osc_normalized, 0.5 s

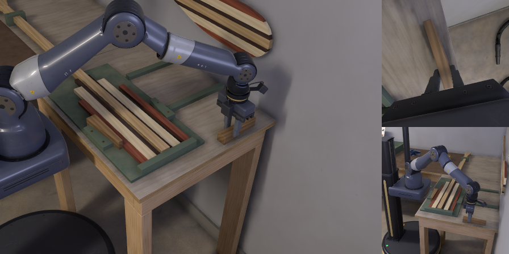R 587 -333 881, 1 0 -100, 0 -100 0, 27. Base. Camera -167 -933 1670, 53 55 -64, 76 -65 7

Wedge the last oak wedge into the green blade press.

[-0.086, 0.304, 0.325, -0.005, 0.003, -0.262, 1.00, 0.000, 0.000, 0.000]
